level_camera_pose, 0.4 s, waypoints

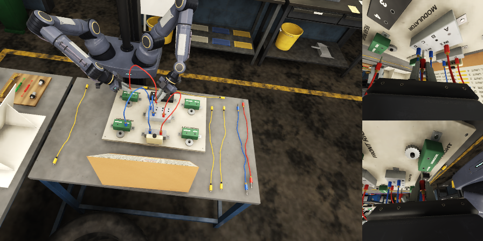R -206 992 890, 66 73 18, -26 0 97, 14. L -32 986 822, -51 74 -44, 65 0 -76, 14. Base. Camera 1108, 9 82 57, 99 -10 0
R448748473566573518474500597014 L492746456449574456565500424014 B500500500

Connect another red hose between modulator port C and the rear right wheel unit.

R453751475569570516478499598000 L493749452446570454565500424000
